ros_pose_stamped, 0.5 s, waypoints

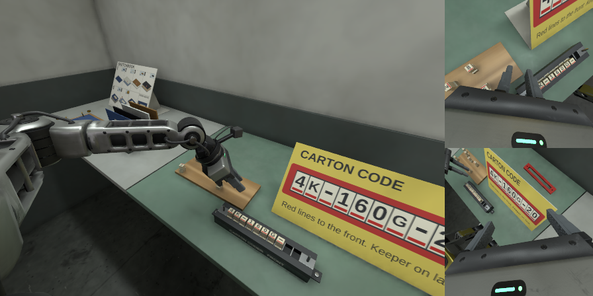R 447 -291 314, 40 48 -79, 77 -64 0, 110. L 479 185 98, 33 -47 -82, -81 -58 0, 27. Base. Head 29 34. Camera 118 42 475, 73 40 -55, 48 -88 0
right_pose: {position: {x: 0.4470, y: -0.2915, z: 0.3142}, orientation: {x: -0.856, y: -0.401, z: -0.296, w: 0.139}}
right_gripper: {position: 0.1100}
left_pose: {position: {x: 0.4790, y: 0.1854, z: 0.0982}, orientation: {x: 0.849, y: -0.434, z: 0.268, w: 0.140}}
left_gripper: {position: 0.0272}
base: {forward: 0.0000, left: 0.0000, turn_left: 0.000}
head: {pan: 0.499, tilt: 0.588}

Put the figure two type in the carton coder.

right_pose: {position: {x: 0.4463, y: -0.2915, z: 0.3141}, orientation: {x: -0.855, y: -0.402, z: -0.296, w: 0.139}}
left_pose: {position: {x: 0.5508, y: 0.2957, z: 0.0951}, orientation: {x: 0.941, y: -0.155, z: 0.298, w: 0.049}}
base: {forward: -0.0004, left: 0.0000, turn_left: 0.000}
